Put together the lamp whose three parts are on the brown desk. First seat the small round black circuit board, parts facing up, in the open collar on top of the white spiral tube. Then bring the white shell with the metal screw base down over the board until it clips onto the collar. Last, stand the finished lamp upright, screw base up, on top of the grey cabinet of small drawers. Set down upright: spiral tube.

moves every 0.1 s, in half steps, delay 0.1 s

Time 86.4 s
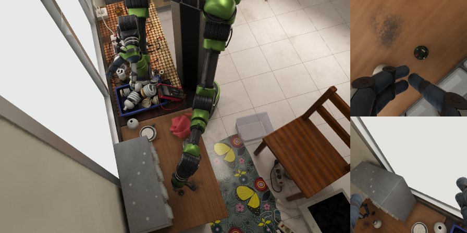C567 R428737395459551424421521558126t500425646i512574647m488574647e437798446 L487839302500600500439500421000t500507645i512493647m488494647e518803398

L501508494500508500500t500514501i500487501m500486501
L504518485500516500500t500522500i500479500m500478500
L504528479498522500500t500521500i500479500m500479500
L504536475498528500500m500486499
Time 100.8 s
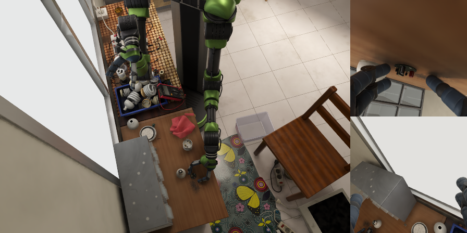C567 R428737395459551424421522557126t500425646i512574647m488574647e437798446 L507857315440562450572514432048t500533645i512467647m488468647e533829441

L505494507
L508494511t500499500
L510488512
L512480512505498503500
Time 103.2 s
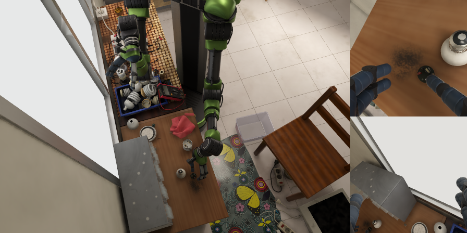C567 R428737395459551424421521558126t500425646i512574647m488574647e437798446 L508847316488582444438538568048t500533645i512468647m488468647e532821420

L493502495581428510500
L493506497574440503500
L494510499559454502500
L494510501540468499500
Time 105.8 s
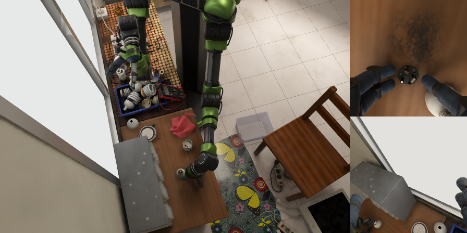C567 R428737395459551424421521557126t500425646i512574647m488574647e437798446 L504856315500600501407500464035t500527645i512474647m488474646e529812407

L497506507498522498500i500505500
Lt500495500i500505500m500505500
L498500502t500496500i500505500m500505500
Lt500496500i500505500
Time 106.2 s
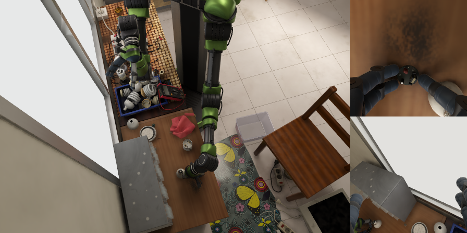C567 R428737395459551424421521557126t500425646i512574647m488574647e437798446 L504857316501600499403500474025t500522645i512479647m488479646e529812406

Lt500496500i500505500m500505500
Lt500501500i500505500m500505500
Lt500498499i500502499m500501499
Lt500494498i500503498m500503498
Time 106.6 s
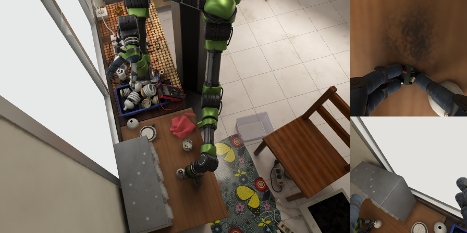C567 R428737395459551424421521557126t500425646i512574647m488574647e437798446 L504858315501600499403500475019t500519646i512483647m488483647e529812406

Lm500502499
Li500503499m500503499
Li500505499m500504499
hold
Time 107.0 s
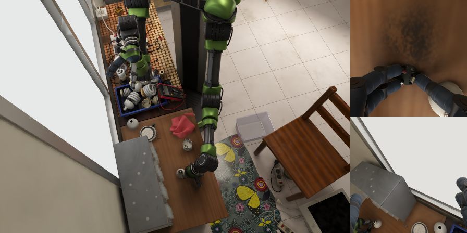C567 R428737395459551424421521558126t500425646i512574647m488574647e437798446 L504858315501600499403500474018t500518645i512482646m488483647e529812406

hold
L499484504
L499468506
L497446519
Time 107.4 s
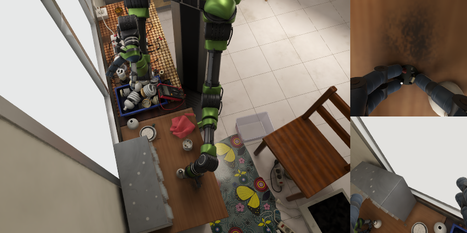C567 R428737395459551424421521557126t500425646i512574647m488574647e437798446 L504857316501600499403501474018t500518645i512483647m488483647e529812406

L494430536
L488418559
L485412576
L483414590502502502500
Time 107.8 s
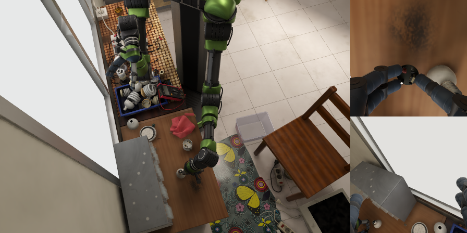C567 R428737395459551424421521558126t500425646i512574647m488574647e437798446 L503847320501600499403500475018t500518645i512483647m488483647e529814409

L481420599
L480434609
L477448614
L479466613502502500500
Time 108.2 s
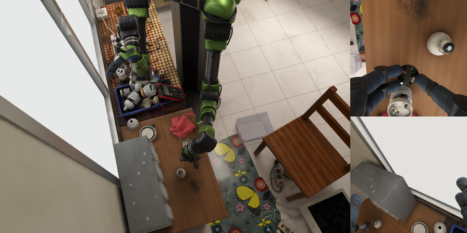C567 R428737395459551424421521558126t500425646i512574647m488574647e437798446 L500834336500600499403500475018t500518645i512483647m488483647e528819416

L480482607
L483494588
L487498567
L491500540
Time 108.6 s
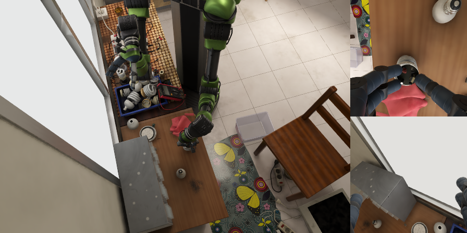C567 R428737395459551424421522558126t500425646i512574647m488574647e437798446 L497830353500600499403500476018t500518645i512483647m488483647e527824427

L496500521
hold
hold
hold
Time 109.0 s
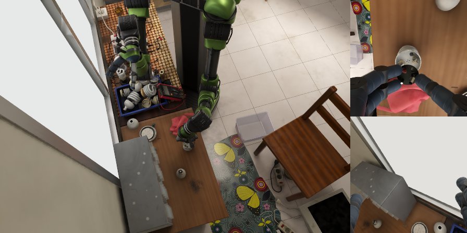C567 R428737395459551424421521558126t500425646i512574647m488574647e437798446 L497830358500600500403500476018t500518645i512483647m488483647e527826431

L500510500
L500524498
L500536498
L500540498
L500538500
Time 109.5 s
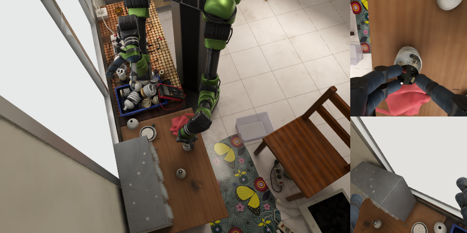C567 R428737395459551424421521557126t500425646i512574647m488574647e437798446 L496833358500600500403500476018t500518645i512483647m488483647e528826432

L500532502500500500500
L500524502
L500516502
L500508502
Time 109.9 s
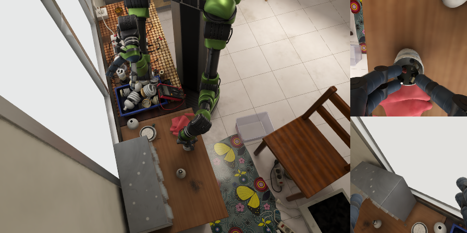C567 R428737395459551424421521557126t500425646i512574647m488574647e437798446 L497839357500600500403500476018t500518645i512483647m488483647e528827435

hold
hold
hold
Lt500497499i500504498m500503499
L498496502t500499500i500501500m500501500
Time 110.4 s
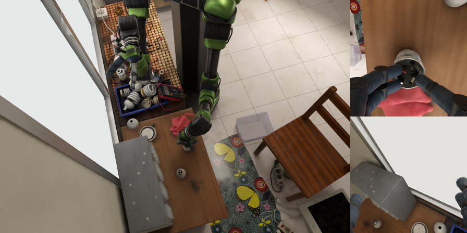C567 R428737395459551424421521557126t500425646i512574647m488574647e437798446 L497841357500600500403500476018t500518645i512483647m488483647e529827435

L498494502t500501500i500499500m500499500
L498490502t500502500i500498500m500498500
L500478500t500503500i500496500m500496500
L499464494498500500500t500504500i500495500m500495500
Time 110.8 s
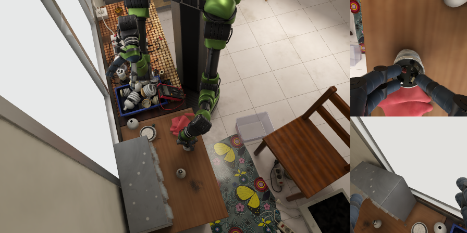C567 R428737395459551424421521557126t500425646i512574647m488574647e437798446 L497840357500600500403500476020t500519645i512481647m488482647e528827435

L493456471486504498500t500512500i500488500m500488500
L484458444473508497500t500516500i500485500m500485500
L475472415460514493500m500487500
L470484396452516492500
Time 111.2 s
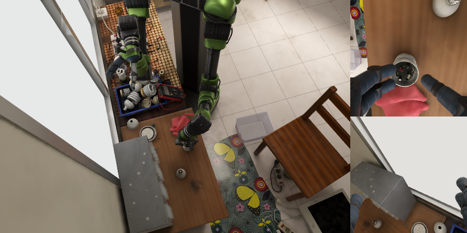C567 R428737395459551424421521557126t500425646i512574647m488574647e437798446 L496834353501600494402499478040t500529645i512472647m488472647e527826431

L468494386448518491500
L469500384446518491500
L471512391448518493500
L476526407452516492500
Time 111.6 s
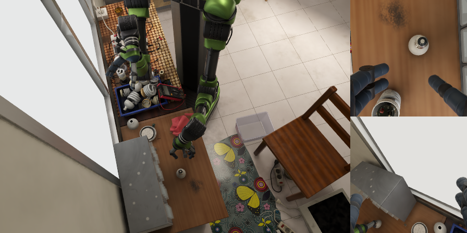C567 R428737395459551424421521558126t500425646i512574647m488574647e437798446 L490832334503594467401499488055t500536645i512464647m488465647e525824427

L483538438462512494500
L492542467475506496500
L496532490
L500518500494502501500
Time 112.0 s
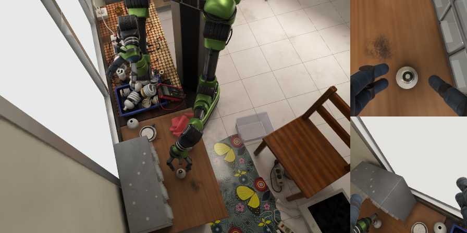C567 R428737395459551424421521558126t500425646i512574647m488574647e437798446 L487837321503585447400500495055t500537645i512464647m488464647e524824428

hold
L500500502
hold
hold
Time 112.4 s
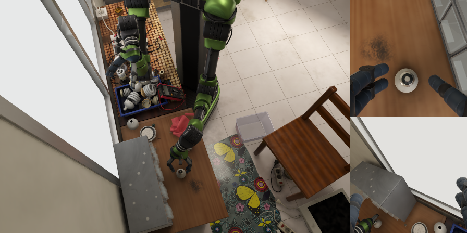C567 R428737395459551424421522557126t500425646i512574647m488574647e437798446 L487840320502583445400500496055t500537645i512464647m488464647e525825430

L498514502t500495500i500505500m500505500
L500530502
L500542502i500505500m500505500
L500544502t500495500i500506500m500505500
L498538502t500495500i500506500m500505500
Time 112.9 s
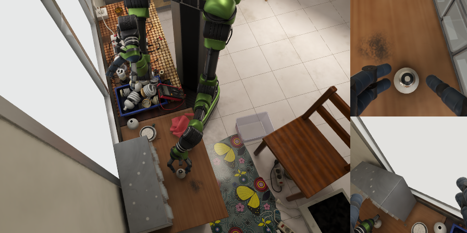C567 R428737395459551424421522557126t500425646i512574647m488574647e437798446 L487844320502583445400500496047t500532645i512468647m488468647e525825431

L498528502t500495500i500506500m500505500
L498516502t500495500i500506500m500505500
Lt500495500i500506500m500505500
Lt500495500i500506500m500505500
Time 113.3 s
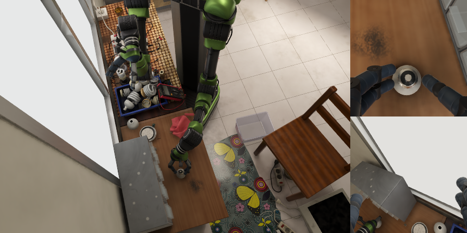C567 R428737395459551424421521557126t500425646i512574647m488574647e437798446 L487850320502583445400500496035t500527645i512475647m488474647e526826432

Lt500495500i500506500m500505500
Lt500495500i500506500m500505500
Lt500495500i500506500m500505500
Lt500495500i500506500m500505500
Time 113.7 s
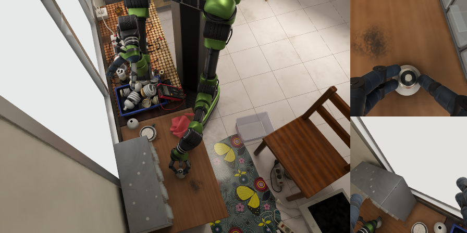C567 R428737395459551424421522557126t500425646i512574647m488574647e437798446 L487850320502583445400500496023t500521645i512482647m488479647e526826432

Lt500501500i500501499m500505500
Lt500499500i500503499m500501500
Lt500489496i500510496m500507497
Lt500478491i500517494m500513494
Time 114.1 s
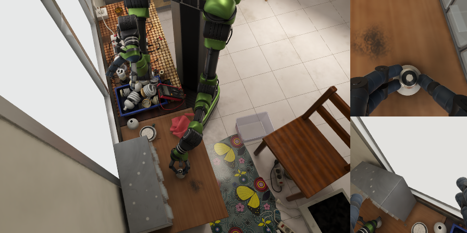C567 R428737395459551424421522557126t500425646i512574647m488574647e437798446 L487850320502583445400500496020t500521646i512483647m488483647e526826432

Lt500472486i500522490m500520491
L500498502t500474487
Lt500476488
Li500522490
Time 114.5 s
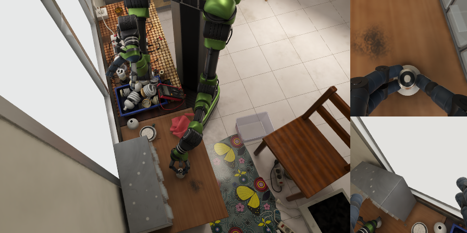C567 R428737395459551424421522557126t500425646i512574647m488574647e437798446 L487850320502583445400500496015t500516644i512484647m488484646e526826432

Lt500478489
L500500500
hold
hold
hold
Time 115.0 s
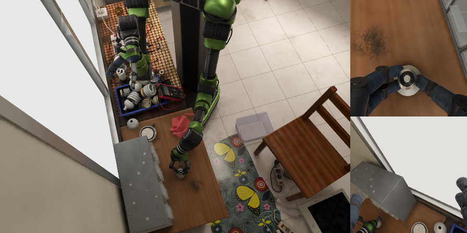C567 R428737395459551424421522557126t500425646i512574647m488574647e437798446 L487850320502583445400500496015t500516644i512484647m488484646e526826432

L500482502
L501460506
L503426516500500498500
L505402530499502496500
L510394555501502494500
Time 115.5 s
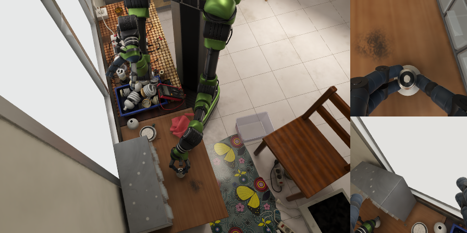C567 R428737395459551424421521558126t500425646i512574647m488574647e437798446 L487845321502583445400500496015t500516644i512484647m488484646e525826431

L516402578501502494500
L521428600503502493500
L523456608503502493500
L521480598
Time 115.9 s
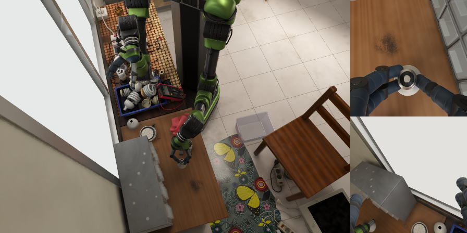C567 R428737395459551424421522557126t500425646i512574647m488574647e437798446 L490829332504583445400503498014t500516644i512484647m488484646e526827434

L516492578
L511498549
hold
hold
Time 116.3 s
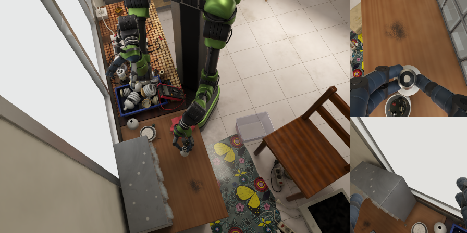C567 R428737395459551424421522557126t500425646i512574647m488574647e437798446 L493826345505584445400505498014t500516644i512484647m488484646e528829443

hold
hold
hold
L503498518
L506498535502500500500
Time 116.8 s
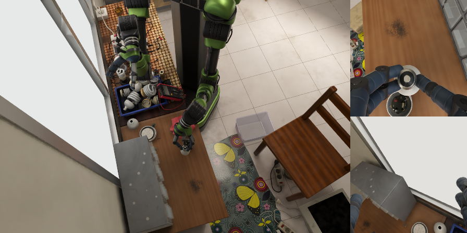C567 R428737395459551424421521558126t500425646i512574647m488574647e437798446 L493827346505584446400505498014t500516644i512484647m488484646e528830444

L511500553t500479490i500523490m500520491
L515502560
L514512554
L510522543
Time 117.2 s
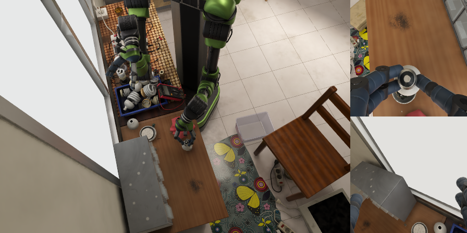C567 R428737395459551424421522557126t500425646i512574647m488574647e437798446 L495827354505584446400505498014t500516644i512485647m488484646e530831449

L504526526502500500500
L502524514
L501516506
hold
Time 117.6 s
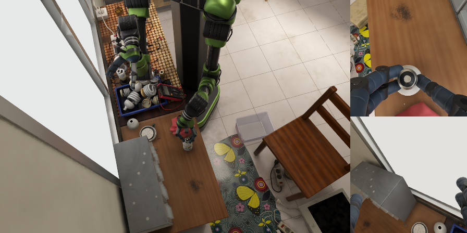C567 R428737395459551424421522557126t500425646i512574647m488574647e437798446 L496831358505585447400506498015t500517644i512484647m488484646e532832456

hold
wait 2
L500504502
L500510500
L500514502
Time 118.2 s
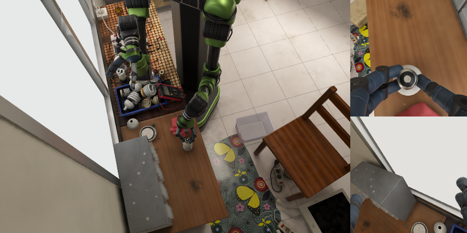C567 R428737395459551424421522557126t500425646i512574647m488574647e437798446 L497832358506585447400506498016t500517644i512484647m488484646e532832457

L500516502
L498516502
hold
hold
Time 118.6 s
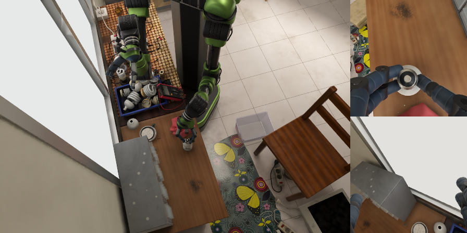C567 R428737396459551424421522557126t500425646i512574647m488574647e437798446 L497833358506584446400506498016t500517644i512484647m488484646e532832458

L500514502
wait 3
L500488502
L500474500
L496440490500500502500
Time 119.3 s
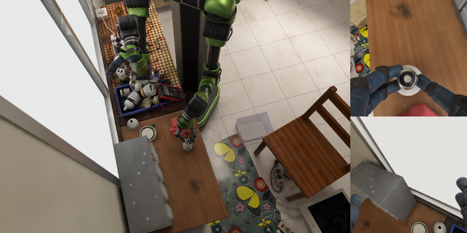C567 R428737396459551424421522557126t500425646i512574647m488574647e437799446 L497833358506585447400506499016t500517644i512484647m488484646e532832457

L493408481
L486386466
L482378452
L478378441
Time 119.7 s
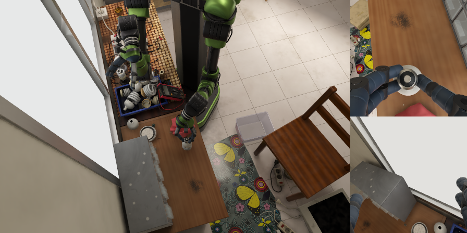C567 R428737395459551424421522557126t500425646i512574647m488574647e437798446 L495821355505585447400505499016t500517644i512484647m488484646e529830447

L474378433500502500500
L474378431
L474380431
L474380431498502500500
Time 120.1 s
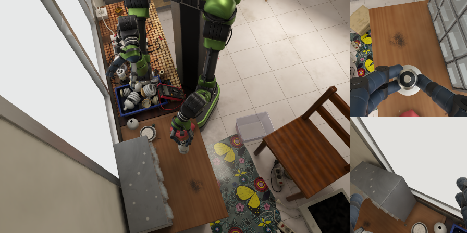C567 R428737395459551424421521558126t500425646i512574647m488574647e437798446 L491801344505585447400505499016t500517644i512484647m488484646e522822423

L472380430498504500500
L472380430
L472380430
L473380430500502500500
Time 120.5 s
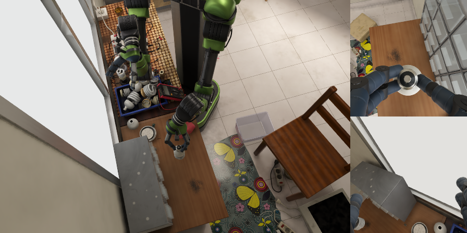C567 R428737395459551424421521557126t500425646i512574647m488574647e437798446 L487782332504585447400505501016t500517644i512484647m488484646e515807404

L472380430498504500500
L463386429
L451394429498504500500
L431410429
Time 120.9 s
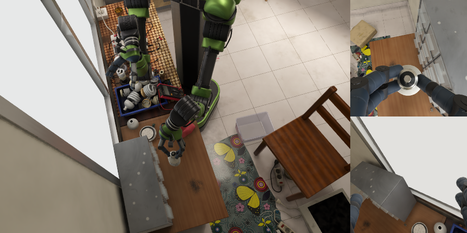C567 R428737395459551424421521558126t500425646i512574647m488574647e437798446 L482762319503585447400505502016t500517644i512484647m488484646e510789389

L413426430
L395452433498502500500
L382476439
L381498448498502500500
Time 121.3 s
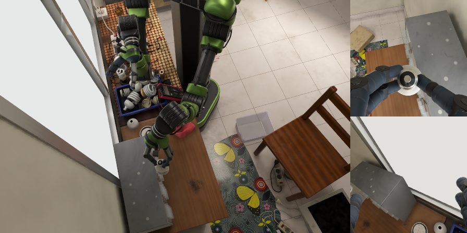C567 R428737395459551424421521558126t500425646i512574647m488574647e437798446 L468749307502585447400505503016t500517644i512484647m488484646e502771382

L389514455t500478491i500524489
L417528468
L448536483
L475530494
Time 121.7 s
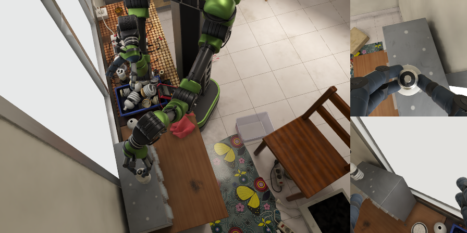C567 R428737395459551424421522558126t500425646i512574647m488574647e437798446 L450751299502585448400505504016t500517644i512485647m488484646e494762383

L490516500
hold
hold
hold
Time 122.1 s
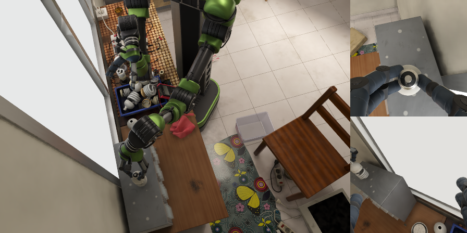C567 R428737395459551424421522557126t500425646i512574647m488574647e437798446 L447754297502585447400505504016t500518645i512485647m488484646e493764384

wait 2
L501502504
L501506504500500502500
L501510504
L500510502
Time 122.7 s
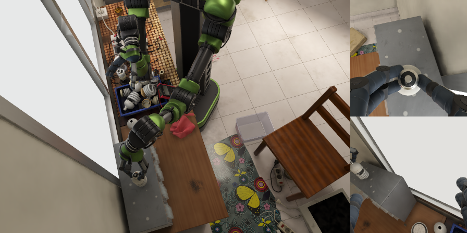C567 R428737395459551424421522558126t500425646i512574647m488574647e437798446 L447755297502585447400505504016t500518645i512485647m488484646e493764384

L498510502
L498508502
L499508504
L499506504
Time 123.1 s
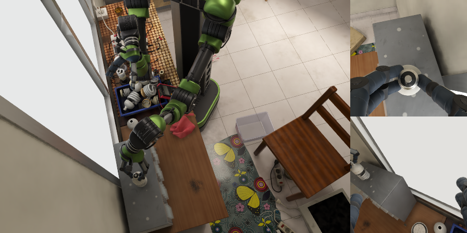C567 R428737395459551424421522557126t500425646i512574647m488574647e437798446 L447757297501585447400504504016t500518645i512485647m488484646e493766384

L501506504
L501506504
L501506504
L501510504
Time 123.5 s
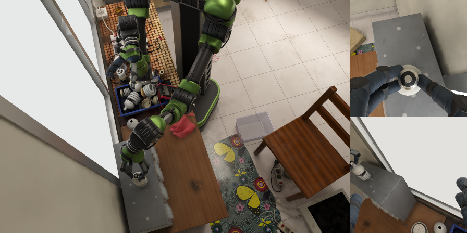C567 R428737395459551424421522557126t500425646i512574647m488574647e437798446 L447758297501585447400504504016t500518644i512485647m488484646e494767385

L500498502
hold
hold
hold
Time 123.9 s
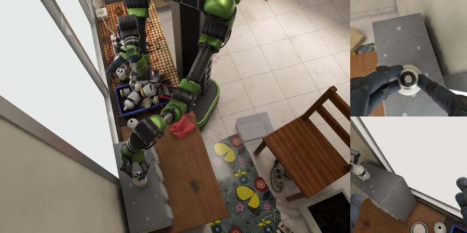C567 R428737395459551424421522557126t500425646i512574647m488574647e437798446 L447758297501585447400504504016t500518644i512485647m488484646e494767385

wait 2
Lt500486495i500515494m500512496
Lt500498499i500503499m500502499
Lt500501500i500499500m500499500
Lt500502500i500498500m500497500
Lt500503500i500497500m500496500
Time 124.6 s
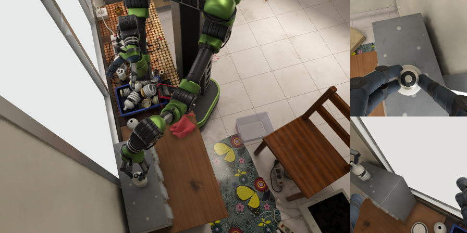C567 R428737395459551424421522557126t500425646i512574647m488574647e437798446 L447758297501585447400504504019t500520645i512483647m488483646e494767384

Lt500506500i500492500m500494500
Lt500516500i500482499m500486500
Lt500512500i500485499
Li500491499
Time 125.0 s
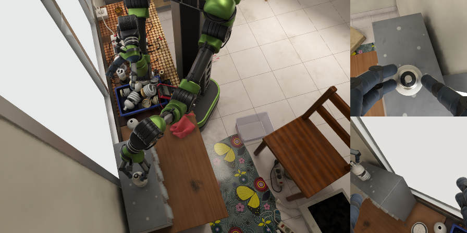C567 R428737395459551424421522557126t500425646i512574647m488574647e437798446 L447758297501585447400504504039t500529645i512473647m488474646e494767384

Lt500502500i500497500m500496500
L499492506
L499476508
L499456518
